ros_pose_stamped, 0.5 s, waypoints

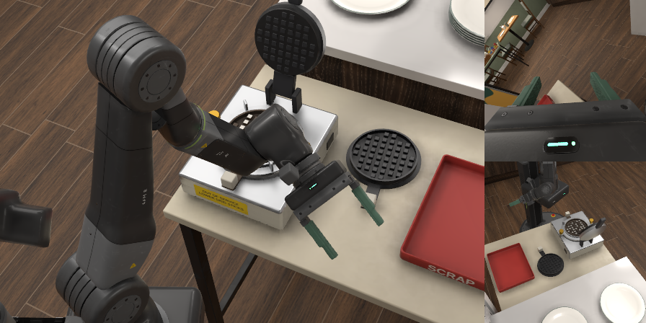R 165 -418 1004, -67 -59 -45, -36 79 -50, 87. Base. Camera -493 -367 2047, 61 11 -78, 6 -99 -9
pose: {position: {x: 0.1653, y: -0.4185, z: 1.0042}, orientation: {x: 0.058, y: -0.850, z: 0.321, w: 0.414}}
gripper: {position: 0.0870}
base: {forward: 0.0000, left: 0.0000, turn_left: 0.000}

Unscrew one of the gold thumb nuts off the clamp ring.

pose: {position: {x: 0.2312, y: -0.4008, z: 0.9805}, orientation: {x: -0.290, y: -0.862, z: 0.361, w: 0.206}}
gripper: {position: 0.0500}
base: {forward: 0.0000, left: -0.0001, turn_left: 0.000}
